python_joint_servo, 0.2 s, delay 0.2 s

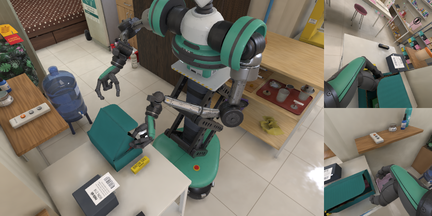R joints 12 64 -23 141 28 -71 114, 435 -176 181, 33 57 -75, 76 -64 -15, 59, tips 15 10 124, 24 83 125, 6 84 125, -10 40 66, -22 39 60. L joints 15 13 -49 109 -39 -86 164, 500 53 101, 89 -29 -36, -15 -92 37, 0, tips 15 -37 124, 24 -49 125, 7 -53 126, -10 -43 56, -22 -42 51. Torso joints 296. Base. Camera 755 507 811, -48 -51 -71, -71 70 -2
right.servo_j([0.205, 1.115, -0.394, 2.455, 0.484, -1.241, 1.993])
right.gripper.move(0.059)
right.move_thumb(0.015, 0.010, 0.124)
right.move_index(0.024, 0.083, 0.125)
right.move_middle(0.006, 0.084, 0.125)
right.move_ring(-0.010, 0.040, 0.066)
right.move_little(-0.022, 0.039, 0.060)
left.servo_j([0.265, 0.220, -0.861, 1.897, -0.684, -1.497, 2.867])
left.gripper.move(0.000)
left.move_thumb(0.015, -0.037, 0.124)
left.move_index(0.024, -0.049, 0.125)
left.move_middle(0.007, -0.053, 0.126)
left.move_ring(-0.010, -0.043, 0.056)
left.move_little(-0.022, -0.042, 0.051)
torso.move(0.296)
base.move(0.000, 0.000, 0.000)

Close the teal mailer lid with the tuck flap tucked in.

right.servo_j([0.642, 0.909, -0.572, 2.335, 0.693, -1.520, 1.630])
right.gripper.move(0.058)
right.move_index(0.024, 0.084, 0.125)
right.move_little(-0.021, 0.039, 0.059)
left.servo_j([0.265, 0.220, -0.859, 1.897, -0.677, -1.493, 2.865])
left.move_thumb(0.019, -0.051, 0.120)
left.move_index(0.022, -0.044, 0.123)
left.move_middle(0.005, -0.044, 0.121)
left.move_little(-0.021, -0.041, 0.051)
